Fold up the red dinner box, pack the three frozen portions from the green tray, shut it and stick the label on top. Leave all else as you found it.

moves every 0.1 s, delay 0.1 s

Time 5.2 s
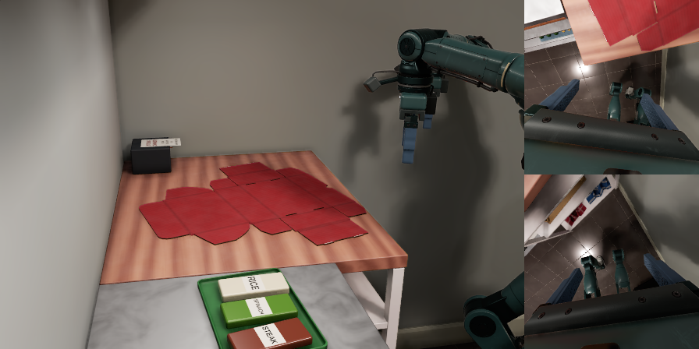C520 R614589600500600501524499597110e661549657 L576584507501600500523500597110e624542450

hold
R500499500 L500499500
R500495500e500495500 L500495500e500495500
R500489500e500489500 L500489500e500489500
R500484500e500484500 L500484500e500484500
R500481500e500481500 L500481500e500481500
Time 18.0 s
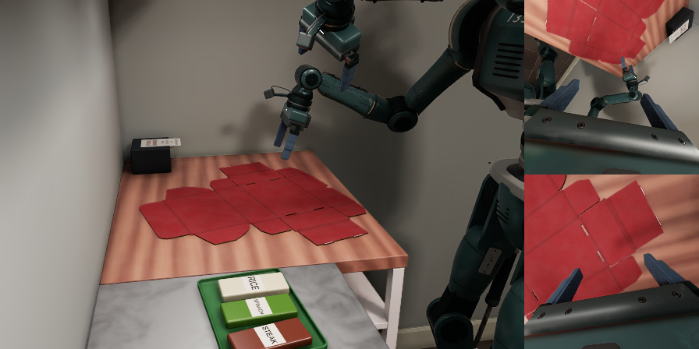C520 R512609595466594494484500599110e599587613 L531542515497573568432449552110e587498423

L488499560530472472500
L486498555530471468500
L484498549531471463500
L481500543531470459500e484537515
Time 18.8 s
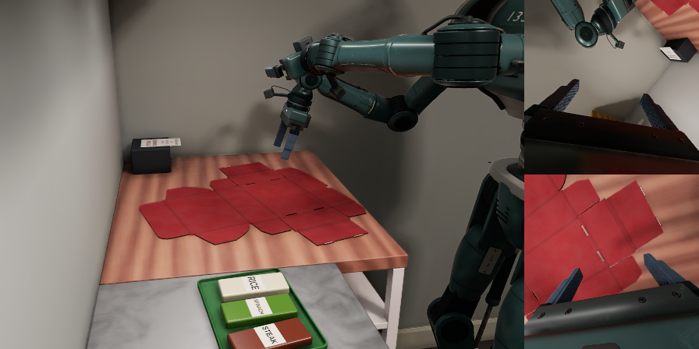C520 R512609595466594494484500599110e600587613 L516545553464515592420545462110e573524436

L477536506530469449500
L481546501529469448500e500545519
L488555496528468448500e503544519
L495560493527467450500e506541519
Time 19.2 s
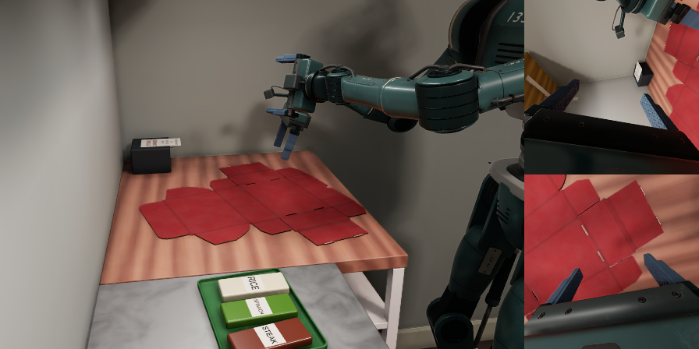C520 R512609595466594494484500599110e600587613 L507561555435517574494596474110e571542444

L501560492526465452500e507538522
L504553492525464455500e507533525
L502541493525463459500e506526527
L499528493525463465500e505519528
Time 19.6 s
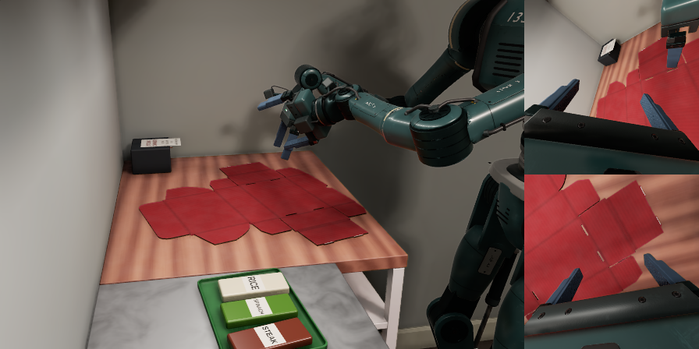C520 R512609595466594494484500599110e599587613 L508585552424543548559577525110e574558453

L496519493523463471500e504513528
L495515492522463475500e503509528
L496513490520464478500e503507527
L499513489518464480500e504507526
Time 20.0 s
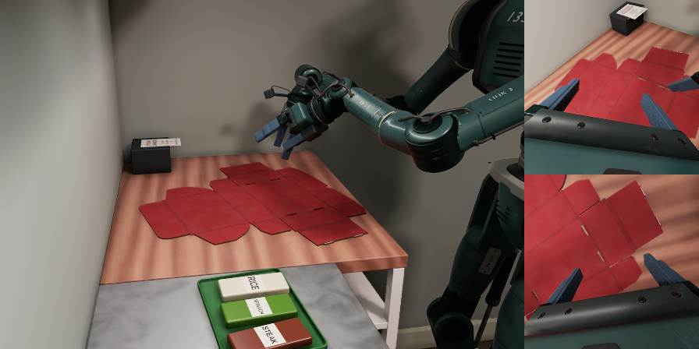C520 R512609595466594494484500599110e600587613 L507593549426563524554534577110e576564465

L504515488515465481500e505507526
L508517488513466482500e506506524
L511518489511468483500e506505522
L513517490509470485500
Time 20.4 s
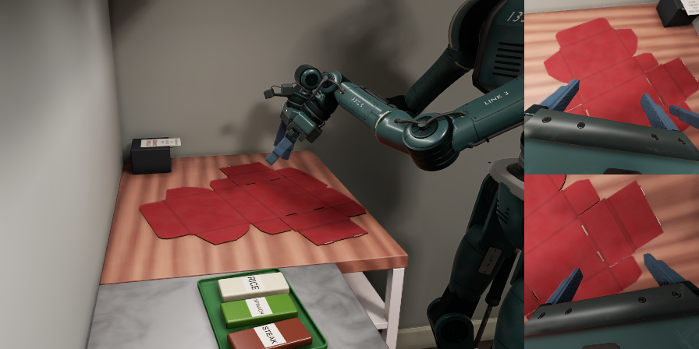C520 R512609595466594494484500599110e600587613 L509600544439579504513505599110e578567475

L515516491506473486500
L516514493505476488500
L516512495504480490500
L515510496502483491500
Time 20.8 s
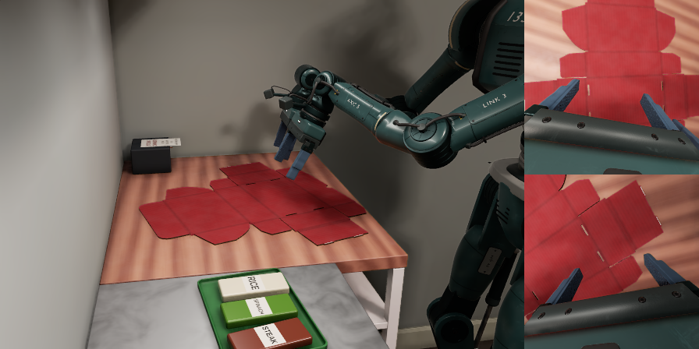C520 R512609595466594494484500599110e600587613 L516606540456589491475498597110e580569483

L513508497501486492500
L511506498501489494500
L508504498501492496500
L504502499500496498500
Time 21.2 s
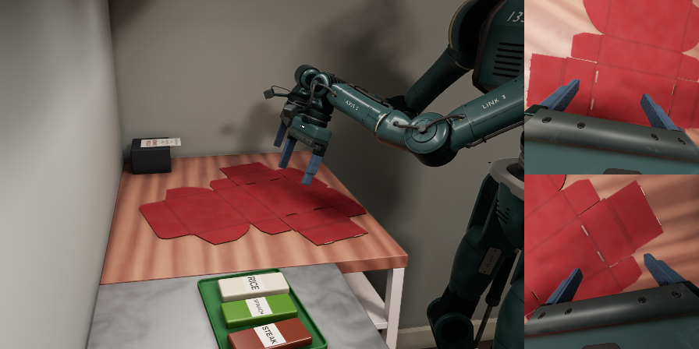C520 R512609595466594494484500599110e600587613 L521609539468594485456499590110e582570487

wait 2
L500500500
hold
R500500500500500500460 L500503500500500500490
R500500500500500500460 L500517501
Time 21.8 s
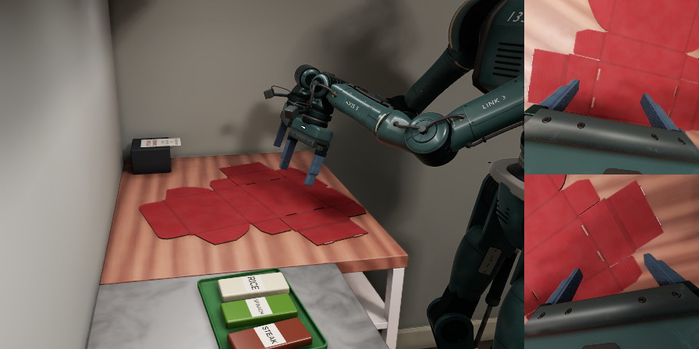C520 R512609595466594494484500599110e600587613 L522609539469594484454500589110e582570488

R500500500500500500460 L501532501
R500500500500500500460 L501539501
R500500500500500500460 L500538501
R500500500500500500460 L500530501
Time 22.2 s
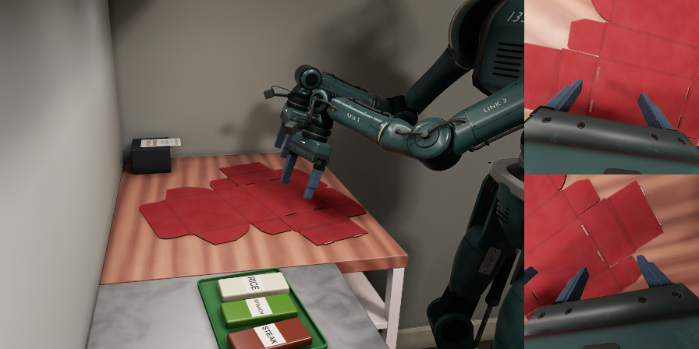C520 R512609595466594494484500599082e600587613 L522620539470594484454500589100e585573489

R500500500500500500460 L500521500
R500500500500500500460 L500510500501500500500
R499501500500500500460 L500507500
R499501500500500500460
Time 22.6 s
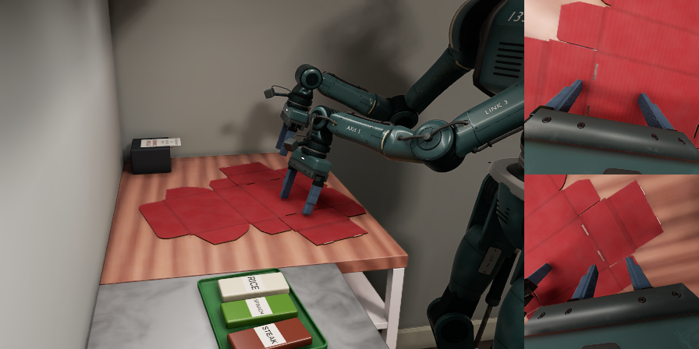C520 R513609595466594494484500599046e600587613 L522628540469594484455500589100e586574491

R499501500500500500463
hold
L501507498
L508507488501503500500
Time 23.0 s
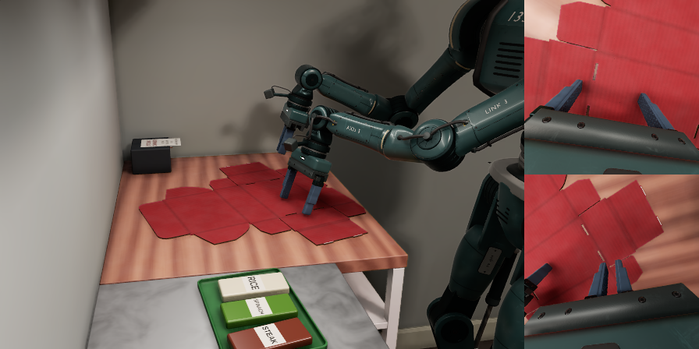C520 R512609595466594494484500599010e600587613 L522628540469594484455501589100e586574491

L516507477501508500500e507522460
L521507469501511500500
L522507468501511499500
R500500500 L522507468501511499500
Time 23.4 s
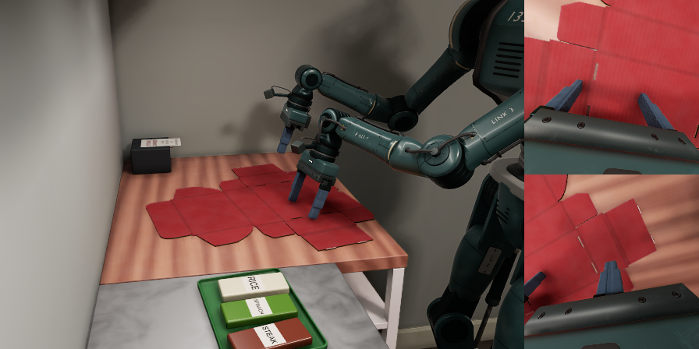C520 R512609595466594494484500599000e600587613 L527628533467594487463501593100e588580479

L522507469501511499500
L522509470501511499500
L520511472501510499500
L513511482501506499500
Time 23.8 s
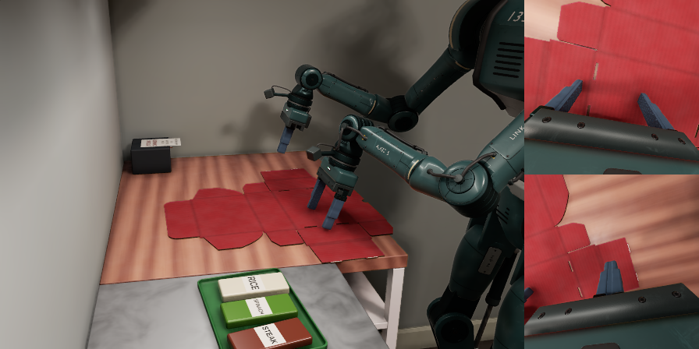C520 R513609595466594494484500599000e600587613 L536628521466594492479500598100e594586462

L507511491
hold
hold
R485511485
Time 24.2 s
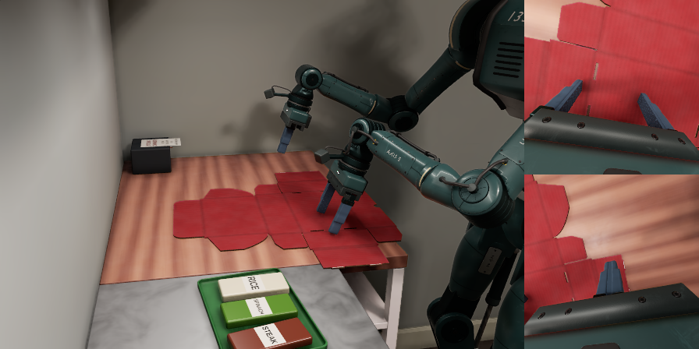C520 R513609595466594494484500599000e600587613 L539628517465593494485500599100e596587456

R472523471
R471532468501500500500
R480535475
R489532486
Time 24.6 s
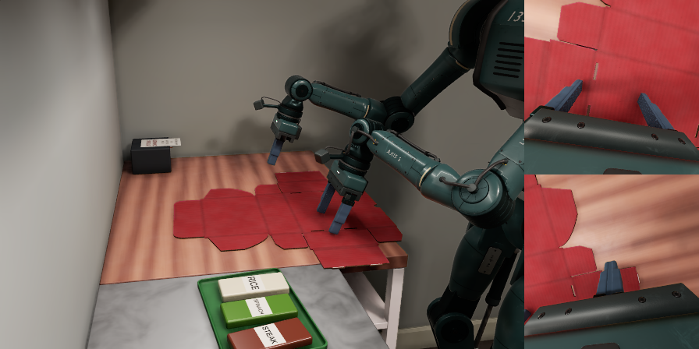C520 R504617586466594495484500599000e594586605 L539628517465593494485500599100e596587456

R496525495
R499514499
hold
hold
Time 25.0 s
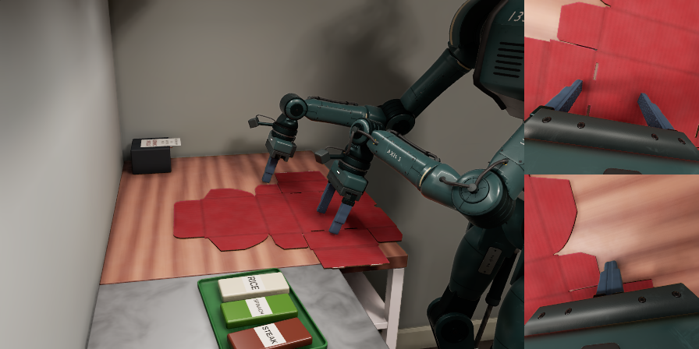C520 R502626583466594495484499599000e594587602 L539628517465593494485500599100e596587456

R500503496
R501501492
R501501488
R501502488
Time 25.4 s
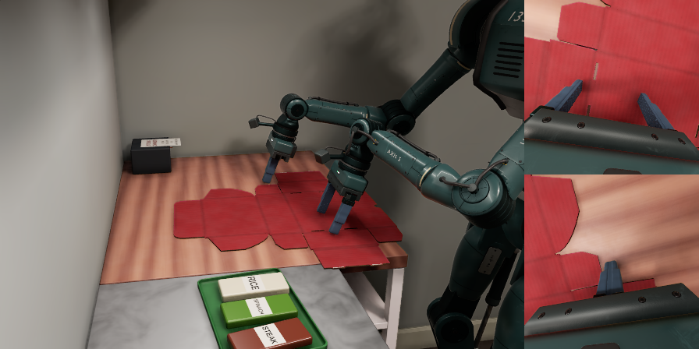C520 R502626581466594495484499599000e594588601 L539628517465593494485500599100e596587456

R500502492
hold
hold
hold
R499502495
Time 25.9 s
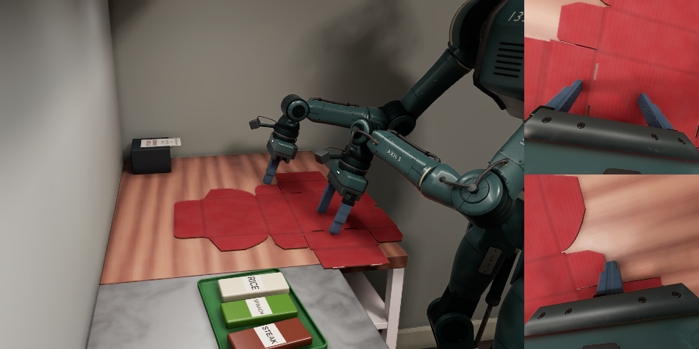C520 R503626579466594496484499599000e594588600 L539628517465593494485500599100e596587456

R500502494
R500502494
hold
hold
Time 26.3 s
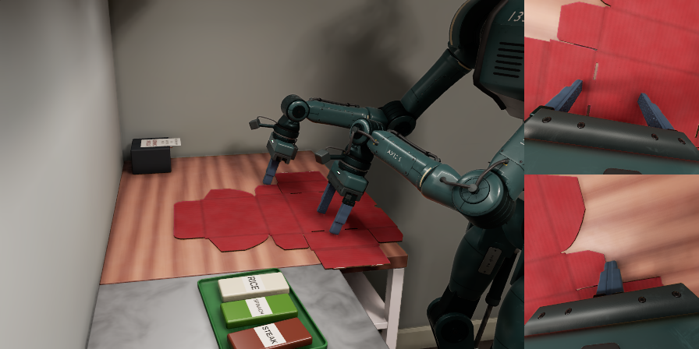C520 R502626578465594496485499599000e594588600 L539628516465594494484500599100e596587456

R500496496
R500489495
R501481492
R501478488
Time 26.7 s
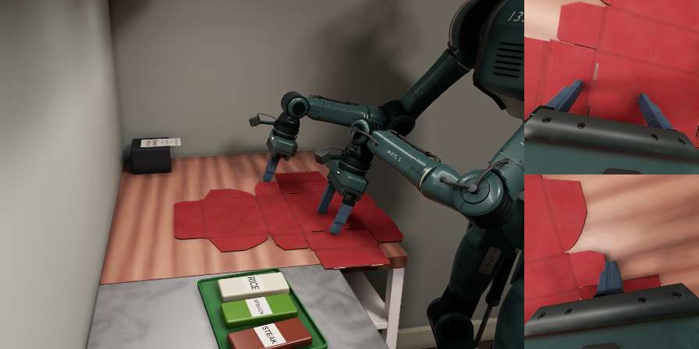C520 R502623578466594496485499599000e593588600 L539628516465594494484500599100e596587456

R502479483
R503481478
R504486474
R504492471
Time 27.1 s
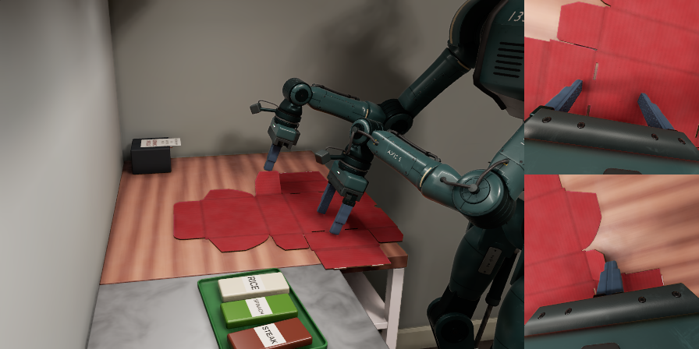C520 R503613572465594496485498599000e591586598 L539628516465594494484500599100e596587456

R504501470
R503505471
R504513472
R503520473
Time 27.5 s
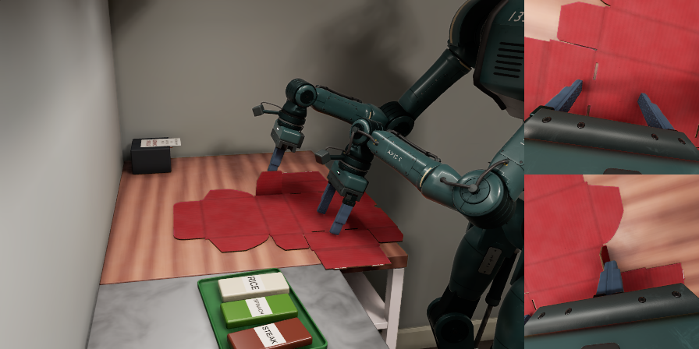C520 R506614559466594495484499599000e590587592 L539628516465594494484500599100e596587456

R503527479
R502529485
R501519493
R499508498
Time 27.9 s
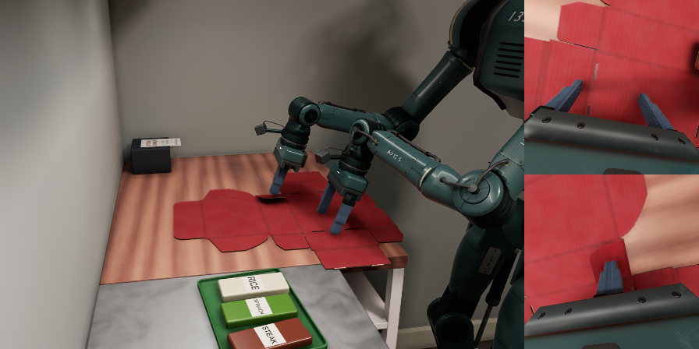C520 R507624551466594495484499599000e592589587 L539628516465594494484500599100e596587456

hold
hold
R497485512
R495470526
R494469538
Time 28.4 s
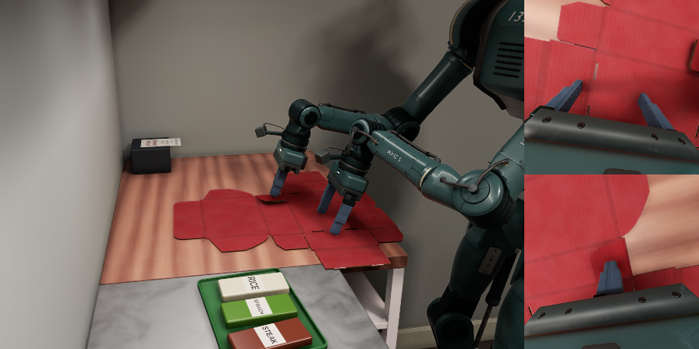C520 R507622553466594495484499599000e592589587 L539628516465594494484500599100e596587456

R498479541
R516490537
R536499531
R547505526
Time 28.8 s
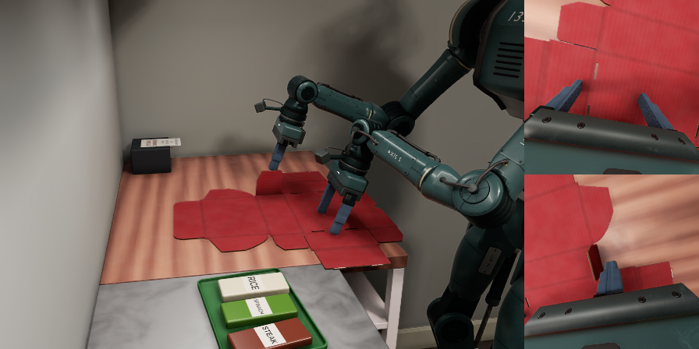C520 R508612569466594495484500599000e593588597 L539628516465594494484500599100e596587456

R549506524
R550507523
R551507522
R551506523
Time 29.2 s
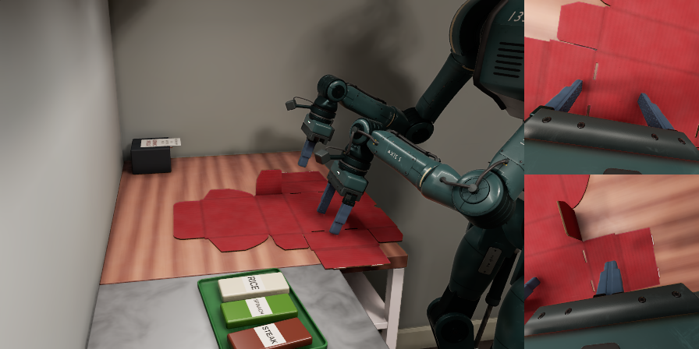C520 R529614579466594495484500599000e611595609 L539628516465594494484500599100e596587456

R548507522
R543514519
R535522515
R521526508
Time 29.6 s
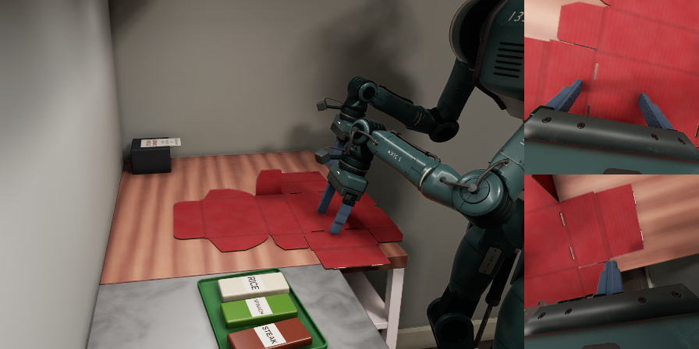C520 R549618588466594495484500599000e633595618 L539628516465594494484500599100e596587456

R507526501
R501519494
R500509489
R501499489
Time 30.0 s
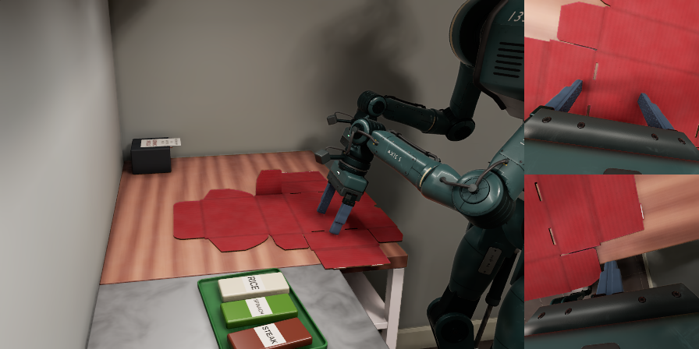C520 R555627589466594495484500599000e642595618 L539628516465594494484500599100e596587456

R501493491
R500487493
R500481490
R500478485
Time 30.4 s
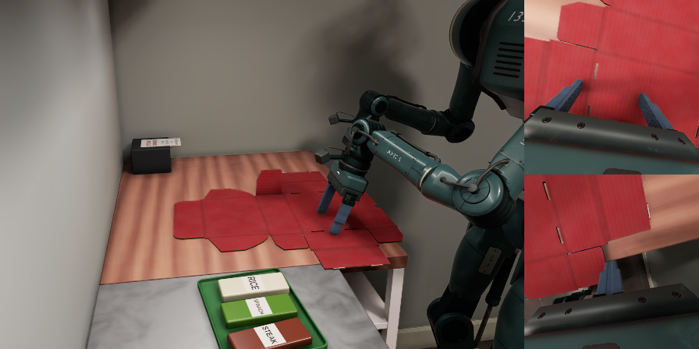C520 R556625587466594496485499599000e641596617 L539628516465593494485500599100e596587455

R501478479 L501511500
R502481474
R502487471
R503495468
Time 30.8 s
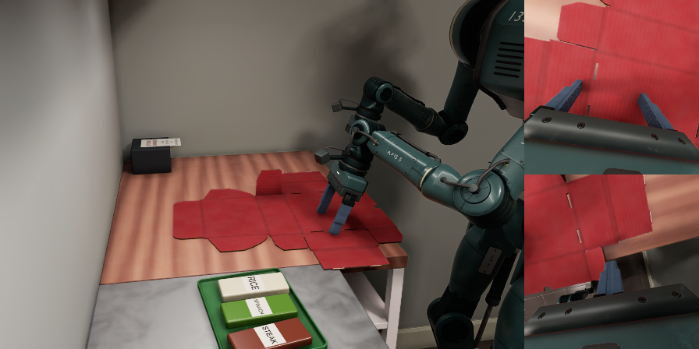C520 R557615580466594496485498599000e635597615 L539628516465593494485501599100e596587455

R503500468
R504508469
R504518471
R503526477
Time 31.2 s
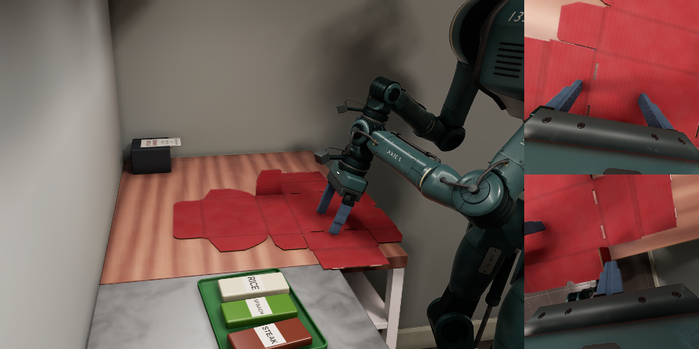C520 R559614567466594495484499599000e632600607 L539628516465593494485500599100e596587455

R502529484
R501520492
hold
hold
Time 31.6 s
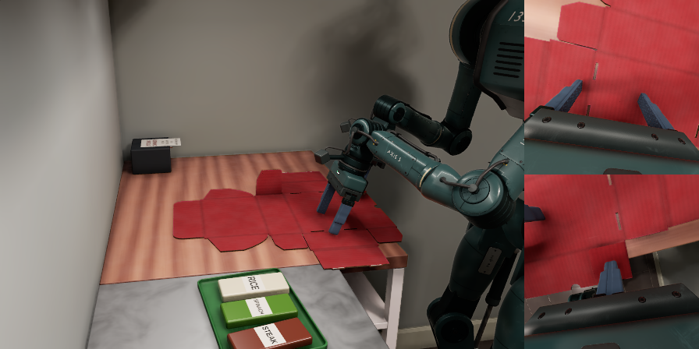C520 R560624560466594495484499599000e635601604 L539628516465593494485500599100e596587456

R499501500
R499498502500500500540 L502510500501500498460
R499484510500500500540 L501506499501499498460
R499469522500501500540 L501501499501499499460
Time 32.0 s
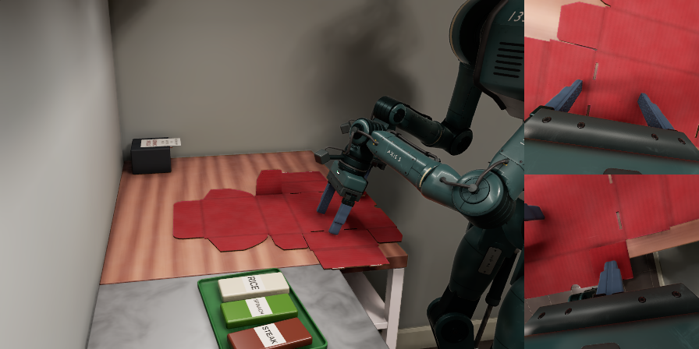C520 R560624560466594495484500599000e635601604 L539628516465594494485501599097e596587456

R497470534500501500540 L500490499501499499460
R494479540501498499540 L500480498501500500460
R486489531504489498540 L498476488501500500460e494492488
R479494516507480497540 L495481476500500500460
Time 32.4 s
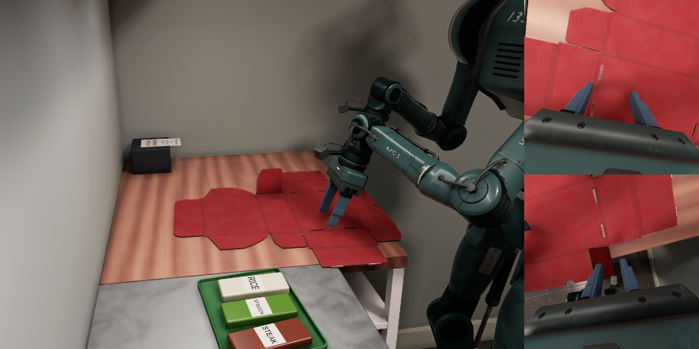C520 R559613572466594495484499599034e633599611 L539624516466594494484500599060e595587455

R476499502508475496537 L493488467500500500460
R476500496508473495500 L493492462500500500460
R477501493508472495500 L492494460500500500467
R477501492508472495500 L489496460
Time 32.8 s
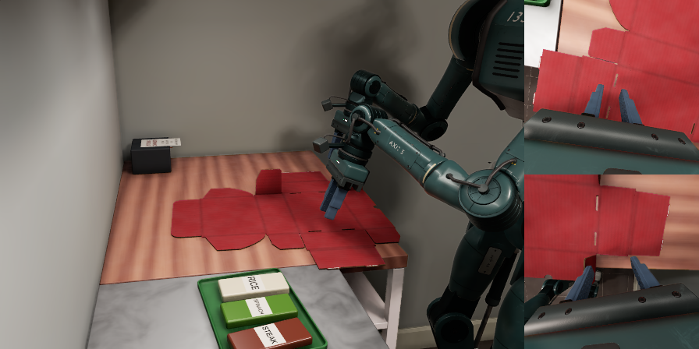C520 R549612576473596495452491587070e619594617 L537618503466594495484500599024e595584445

R479501490507472495500e464482506 L480501462
R480501487506472495500e465481504 L471506463
R482502484505473495500e466481500 L469517472
R483503480504473494500e467481495 L473526481
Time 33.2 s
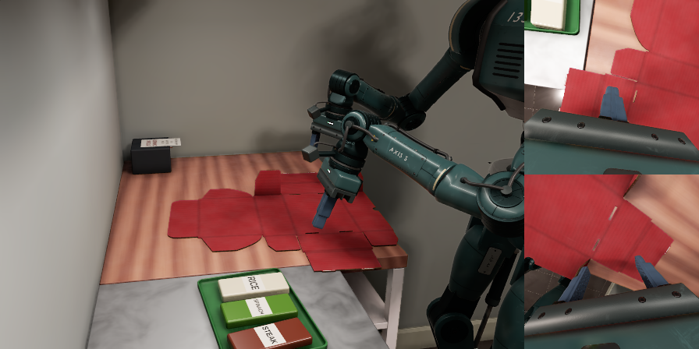C520 R540612572482598497420487559080e604587618 L529618487466594495484500599000e597580436

R483503480504472494500 L484528491
R484503480503472494500 L494523498
R487507479503472494500 L500514501
R490512480503473494500
